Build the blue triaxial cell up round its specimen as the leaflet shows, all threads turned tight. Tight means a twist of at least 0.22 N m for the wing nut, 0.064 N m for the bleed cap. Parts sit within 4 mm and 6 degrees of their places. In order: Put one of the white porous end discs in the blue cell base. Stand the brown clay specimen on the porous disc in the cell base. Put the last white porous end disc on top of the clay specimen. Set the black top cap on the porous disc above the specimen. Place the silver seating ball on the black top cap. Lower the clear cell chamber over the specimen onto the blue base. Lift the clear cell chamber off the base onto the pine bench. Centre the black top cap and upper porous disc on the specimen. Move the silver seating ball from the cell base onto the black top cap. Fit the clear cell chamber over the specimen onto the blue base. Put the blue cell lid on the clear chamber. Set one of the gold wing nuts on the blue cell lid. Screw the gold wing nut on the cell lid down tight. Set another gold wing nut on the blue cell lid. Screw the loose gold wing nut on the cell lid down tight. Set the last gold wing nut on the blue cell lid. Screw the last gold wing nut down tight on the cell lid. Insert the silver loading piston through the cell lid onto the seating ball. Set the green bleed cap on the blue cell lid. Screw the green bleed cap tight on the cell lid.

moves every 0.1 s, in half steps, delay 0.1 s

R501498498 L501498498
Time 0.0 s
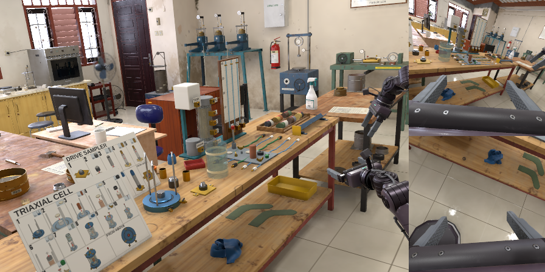C516 R667625640459590515518492598110e766584615 L611626553478507597596482523110e645674437

R501496498 L501496498
R502490496e499490502 L501490498e500490500
R504480497e500480500 L502480496e503480499
R503470499e500470500 L504470497e503472499
R501462498e499462502 L504462497e500464500
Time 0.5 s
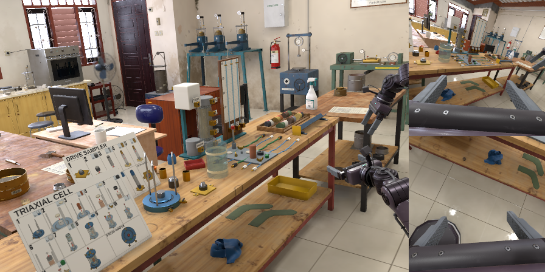C516 R667620640459590515518492598110e766580615 L611622553478507597596482523110e645670437

R501454498e497456501 L501454498e496458503
R502446496e497454501 L501446498e489452503
R502448496e498454499 L501450498e492454502
R501456498e498456499 L502458496e500458500
R503458499e499460502 L502460496e503460499
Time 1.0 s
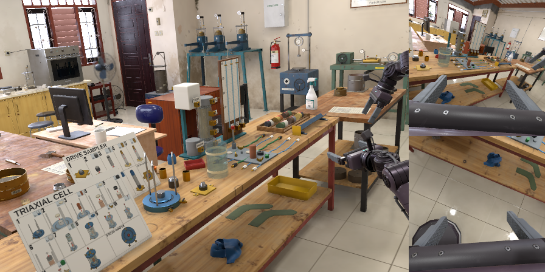C516 R667607640459590515518492598110e766568614 L611609553478507597596482523110e644658437

R503458499e499460502 L501458498e500460500
R501460498e499460502 L501460498e500460500
R502460496e499460502 L501458498e500460500
R502456496e499458502 L504456497e500458500
R502458496e499458502 L504458497e503460499
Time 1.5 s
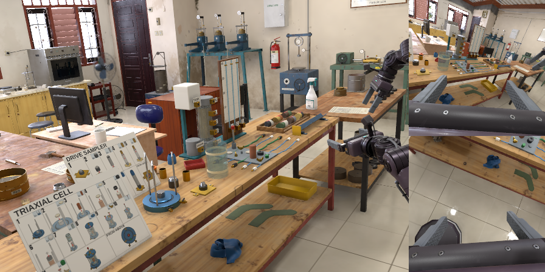C516 R667596640459590515518492598110e766557615 L611597553478507597596482523110e643646437

R501458498e499458502 L502458496e502460501
R501456498e497458501 L501456498e499458502
R501454498e498456499 L501456498e497458501
R504460497e500460500 L501460498e501460498
R504460497e499460502 L502460496e503460499
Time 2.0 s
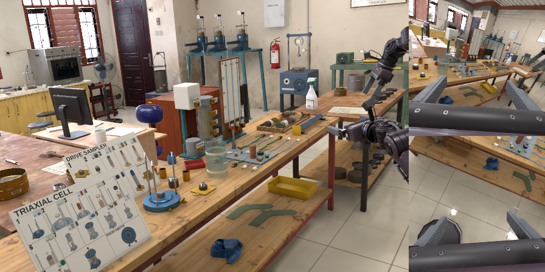C516 R667585640459590515518492598110e766545615 L611586553478507597596482523110e643635437

R502458496e499460502 L504460497e503460499
R501456498e497458501 L504456497e499460502
R501460498e499460502 L501458498e500460500
R501458498e499458502 L501458498e500458500
R502458496e499458502 L502458496e500460500
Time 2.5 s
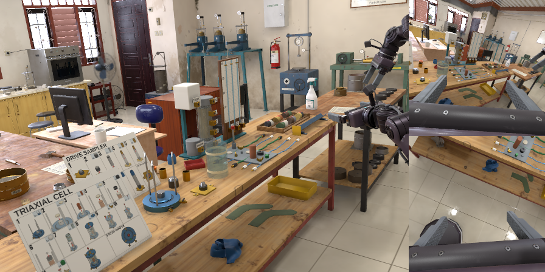C516 R667573640459590515518492598110e766534615 L611575553478507597596482523110e643623437

R504458497e500460500 L502458496e500460500
R504460497e499460502 L502462496e503462499
R502466496e501464503 L502468496e508466498
R502476496e500470504 L501476498e511472497
R501486498e501482503 L503486499e507484499
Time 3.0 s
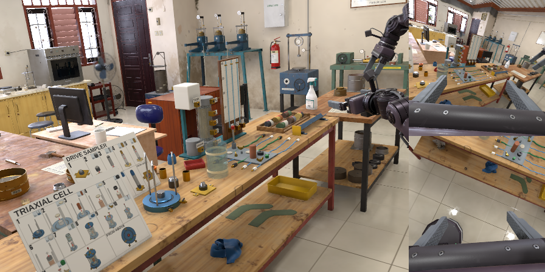C516 R667564640459590515518492598110e766524615 L611566553478507597596482523110e645614437

hold
hold
hold
hold
R492524502501508503487 L494506481495494497493
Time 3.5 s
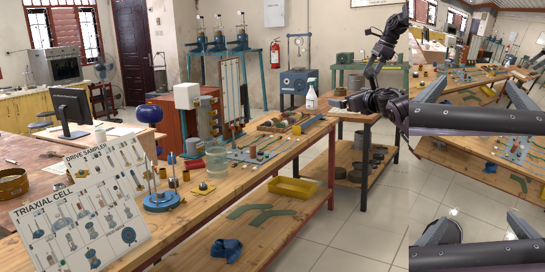C516 R667564640459590515518492598110e766523615 L611565553478507597596482523110e645613437

R481554510500516504468 L487514465489486492481
R471576516500520504500 L482522454483480489500
R464590519500526504460 L480528445480478487469
R462596520501528507460 L477530442479478484500
R462598520501528507460 L477530442479476484481
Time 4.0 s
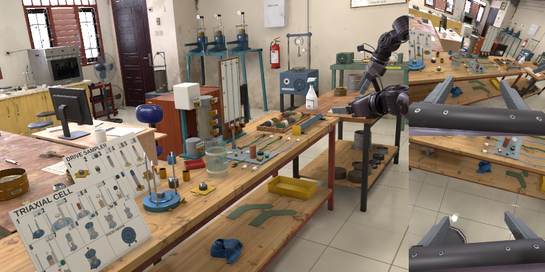C516 R658585645459588523538494592087e761527625 L606572541464525590588477542079e645606427

R463596521501528507463 L478530440478476486500
R465596522501528507500 L481528439478476486488
R463596521501528507500 L481530439476476485500e482434463
R463598521501528507500 L480530441476476485495e485418453
R463598521501528507500 L479530438479476484500e493414455
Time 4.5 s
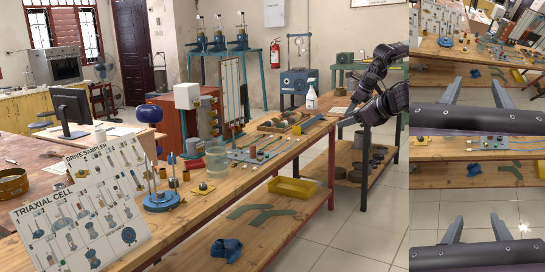C516 R647613651462586533561497579050e744533640 L600580525450549572571477566050e641589416

R466594520501526507500 L481530439479478484500e495422468
R472576517500522504500 L482528438478478486500e493432480
R482556513501516503500 L482528438478476486500e490440490
R493528505501508503500 L483530436477476483500e486448497
R500506500 L484528438478478486500e491442495
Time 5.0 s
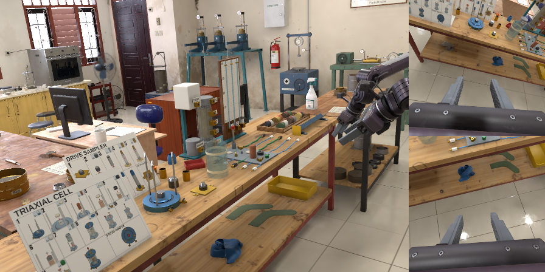C516 R640631656465585539574500567050e732545649 L594589508445569547551483584050e640571409

L486524442480480487500e498432492
L489522446482480488500e498428495
Re497502501 L488522448482480488500e498432499
L487520449482482488500e501434503
L488520452483482489500e499442506
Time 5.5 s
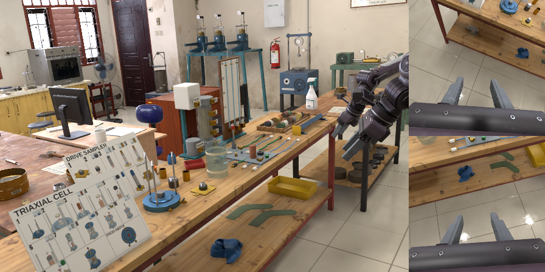C516 R640631656464585539574500567050e732545649 L590596494448582524533493594050e641552408

L490518456485484490500e499452506
L494514465488488493500e497462510
L498506478493492496500e498474508
Le497490505
hold
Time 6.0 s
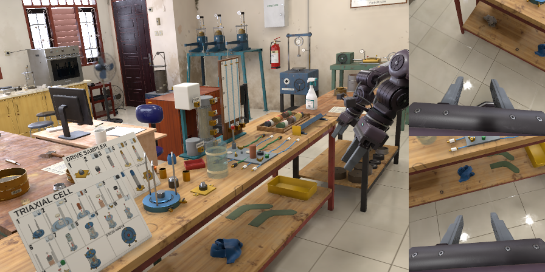C516 R640631656464585539574500567050e732545649 L588599486451587512523500597050e641544409

hold
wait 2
L504498497
R504496497
hold
hold
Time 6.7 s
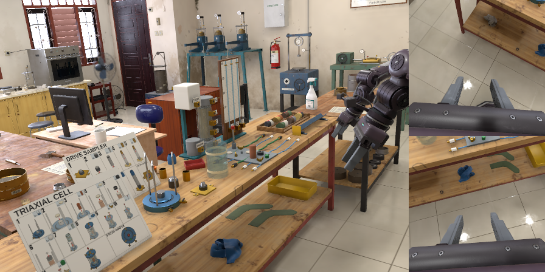C516 R640631655464585539574500567050e732544649 L588599486451587512523500597050e641544409

hold
B501500500
B505498499
B510496498
B515494497
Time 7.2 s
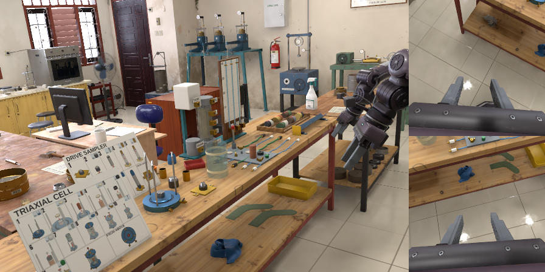C516 R639630657464585539574500567050e731545650 L586598487451586512523499597050e639544410

B520492497
B525490496
B530488495
L503498499 B533486494
B537485494
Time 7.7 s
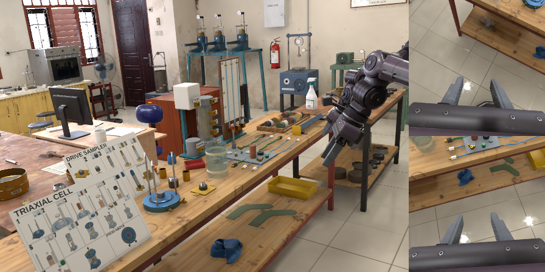C516 R629631667465585540575500566050e720545659 L573599499452587513525500597050e624544421

B541483493
B545482492
R500500500 B547481492
B550480491
B552479491
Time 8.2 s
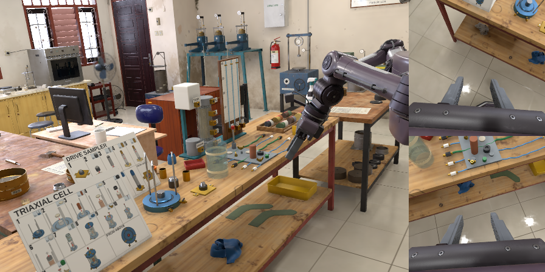C516 R611631685466585541577500564050e702545674 L550599519452587514528500596050e599544439

B553478491
B554478491
B556477490
B556477490
B555477491
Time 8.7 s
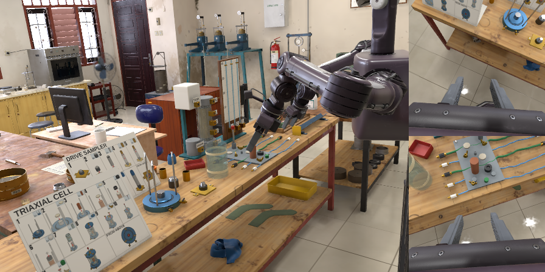C516 R591631708468585542579500561050e682544694 L524599544453587516531500595050e570544463

B554478491
B553479491
B551479491
B549480491
B547481492
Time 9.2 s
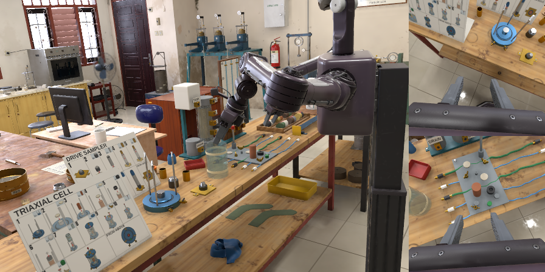C516 R572631731469585543582500558050e663544713 L500599569453587518535500594050e543544486

B544482493
B540484493
B536486493
B532487494
B528488495
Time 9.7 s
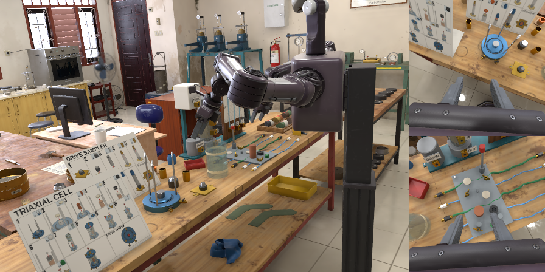C516 R558631749471585544583500556050e649544728 L481599590454587519537500593050e523544504

B524490496
B519492497
B514495498
B509497499
hold
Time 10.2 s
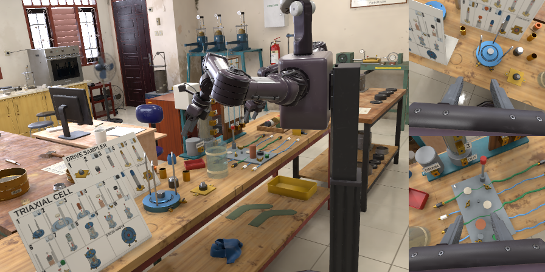C516 R553631756471585544584500555050e643544735 L474599597454587519538500593050e515544512

hold
hold
hold
hold
hold
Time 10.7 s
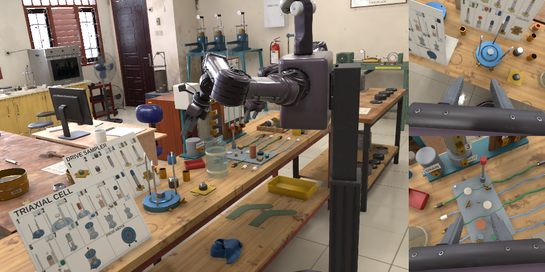C516 R553631756471585544584500555050e643544735 L475599597454587519538500593050e515544512

hold
hold
hold
R501524510493496496500
R500556525487492491500
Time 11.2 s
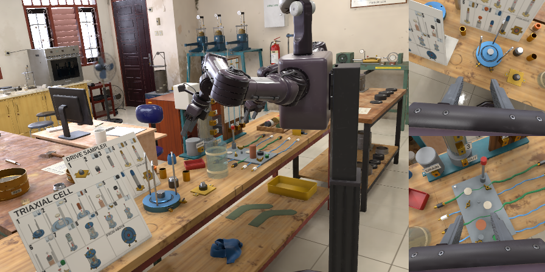C516 R553633757472586542583500556050e642545735 L475599597454587519538500593050e515544512

R499580536482488488500
R500590541479486484500
R501592544477486483500
R502594542477486483500
R502592542480484482500
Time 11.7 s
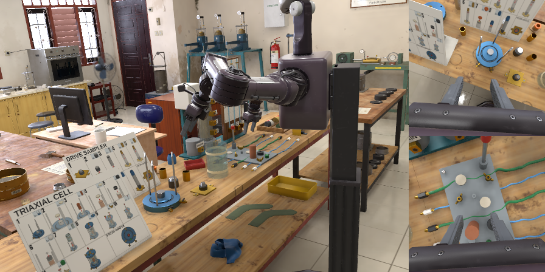C516 R552658769481596521575500566050e633561740 L474599597454587519538500593050e515544512

R503590540483486481500
R502572533485488485500
R503552524490492490500
R502524513495496493500
hold
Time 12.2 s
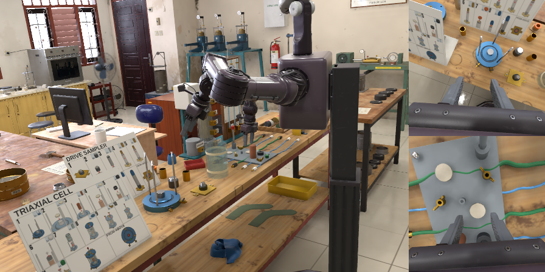C516 R553676777492600507568500573050e619578740 L474599597454587519538500592050e515544512

hold
R504498497
R501502498
R501516498
R502532496
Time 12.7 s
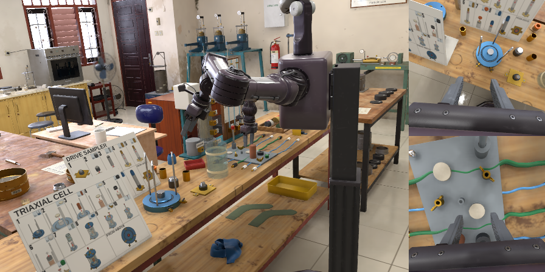C516 R553677777493599507568500573050e618579740 L475599597454587519538500593050e515544512

R503538495
R502536496
R501528498501500503500
R501520498
R503510499
